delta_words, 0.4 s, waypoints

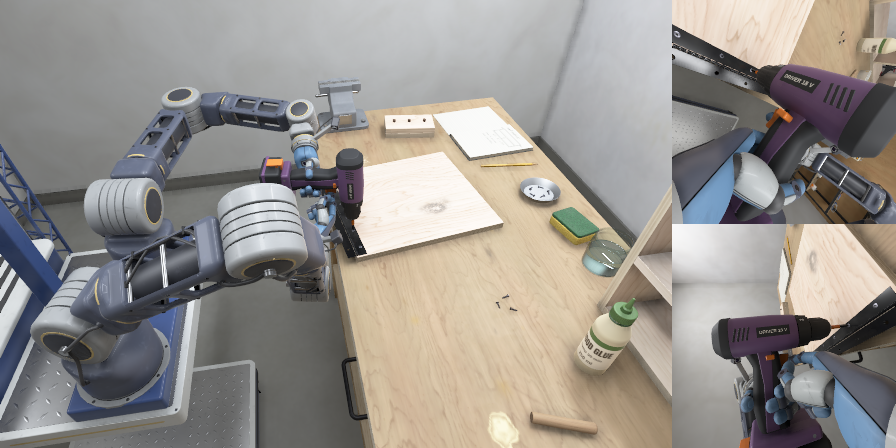R -73 583 736, -30 -61 73, 47 57 67, 0, tips 27 66 80, 20 98 99, 5 34 54, -9 32 49. L -78 564 746, 1 -30 -95, -14 -94 30, 22, tips 12 -22 102, 17 -63 104, 4 -49 104, -11 -55 102. Camera 759, -3 68 73, 100 4 0

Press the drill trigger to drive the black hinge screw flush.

R up 1 away 1 tipaway 1 tipright 1t500499501i505491503m500500500r500500500 L right 1 down 6 tipaway 0 close 15t504474491i500511498m500507498r500502500
